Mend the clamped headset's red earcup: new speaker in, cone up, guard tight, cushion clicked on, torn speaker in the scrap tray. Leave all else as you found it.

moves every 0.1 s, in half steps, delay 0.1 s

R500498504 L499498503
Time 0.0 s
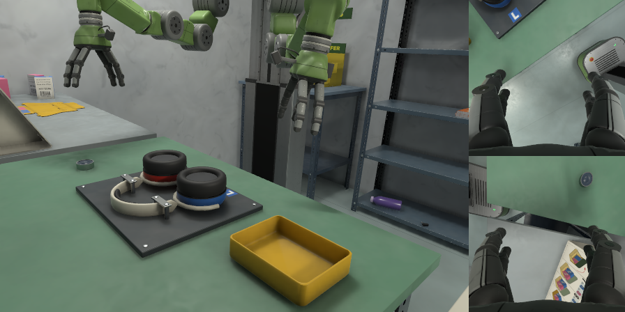C519 R403536493502599490445493417126t518426647i518574647m482574647r482426647e440494563 L535547436483598495490503599126t518574647i518426647m482426647r482574647e541512512

B501502500
B502508500
B504516500
R504500498 B506525500
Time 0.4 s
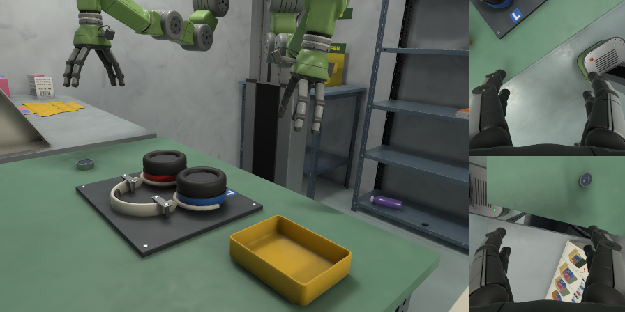C519 R403536491503599490445493417126t518426647i518574647m482574647r482426647e441494560 L535546434483598495490503599126t518574647i518426647m482426647r482574647e543512509

B508533500
B510541501
L505502497 B511547501
B513552501
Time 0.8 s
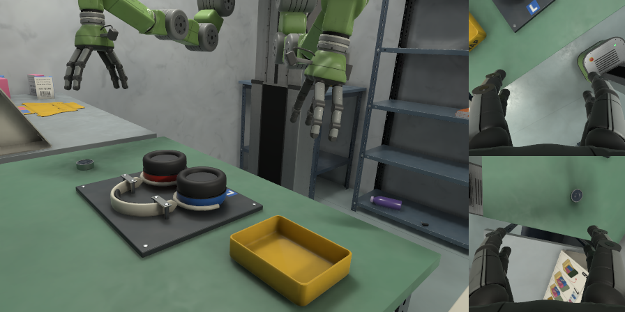C519 R410536478503599490445493416126t518426647i518574647m482574647r482426647e446494550 L542547422483598495490503599126t518574647i518426647m482426647r482574647e548512499

B514556500
B515559500
B515562500
B515563501
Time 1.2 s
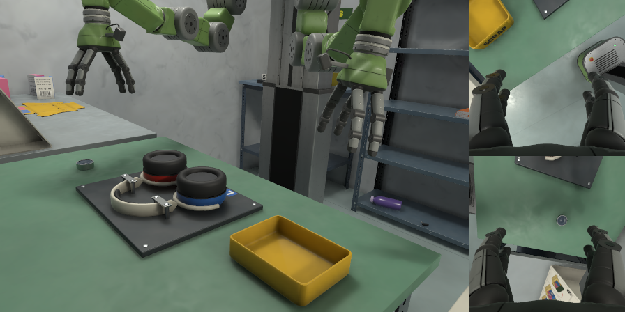C519 R421536457502599490446493416126t518426647i518574647m482574647r482426647e457494530 L553547400483598496490503599126t518574647i518426647m482426647r482574647e558512479

B515563501
B515560501
B515558500
B514554500
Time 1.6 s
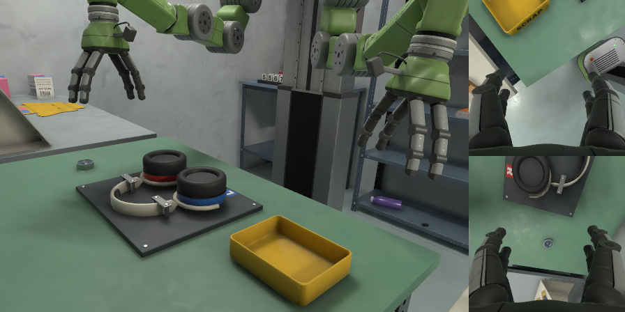C519 R434536433502600490446493416126t518426647i518574647m482574647r482426647e469494506 L566547377482598496489502599126t518574647i518426647m482426647r482574647e570512455

B512550500
B511544501
B509538501
B508530500
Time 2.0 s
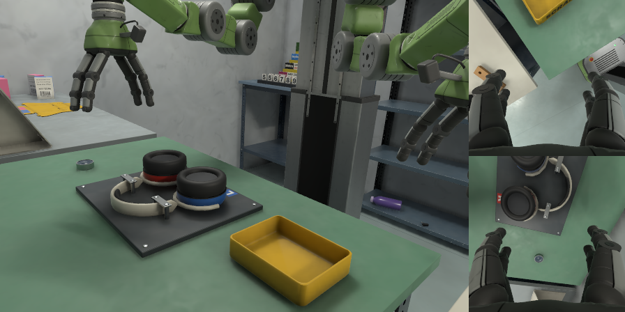C519 R444536413502600490446493416126t518426647i518574647m482574647r482426647e480494484 L576547357483598496489502599126t518574647i518426647m482426647r482574647e582511433

B505522500
B503513500
hold
hold
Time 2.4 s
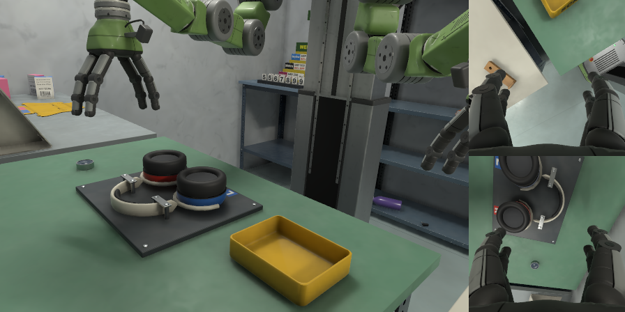C519 R447536407502600490446493416126t518426647i518574647m482574647r482426647e483494478 L579547351483598496489502599126t518574647i518426647m482426647r482574647e585511427

hold
hold
hold
R504500500500496500500 L500500500500504500500t500499500i500501500m500501500r500499500
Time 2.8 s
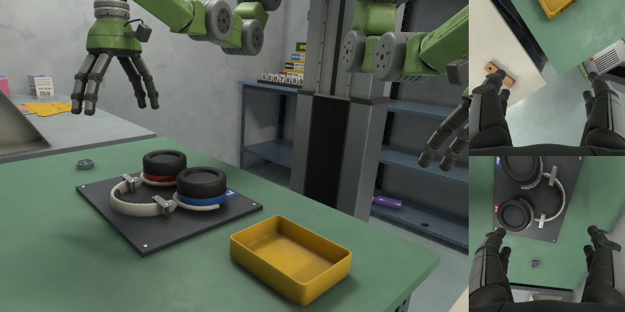C519 R446536408503599490446493416126t518426647i518574647m482574647r482426647e483494478 L579547352483598495489503599126t518574647i518426647m482426647r482574647e585512427

R505500506498472505500t500505500i500495500m500495500r500505500 L489496505495522498500t500494500i500506500m500506500r500494500
R508500512497446508500 L475492512489544496500t500488500i500512500m500512500r500488500e490504507
R510502517496424511500 L462488518487564495500t500489500i500512500m500512500r500488500e486508509
R513504518495410513500t500503500i500497500m500497500r500503500 L457486520486576493500t500491500i500511500m500511500r500489500e484510508
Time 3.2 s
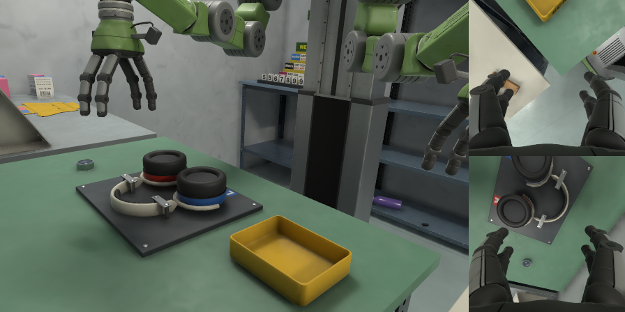C519 R448536409501599489476490403122t518431647i518569647m482569647r482431647e485495480 L574546353484598494517508598110t518563647i518437647m482437647r482563647e583512429

R515504517496406515500t500501501i500497501m500497501r500503501 L456486519483580492500t500494500i500511500m500511500r500489500e484508508
R517506516498404514500t500509502i500485503m500485503r500515503e510502511 L455490517483582492500t500495500i500511500m500511500r500489500e485506509
R516504515499404516500t500501500i500500499m500500499r500500499e516502519 L457490516485582492500t500495500i500511500m500511500r500489500e484508508
R514506516499404516500t500507501i500489502m500489502r500511502e517500523 L455490517485582492500t500493500i500510500m500510500r500490500e491508500
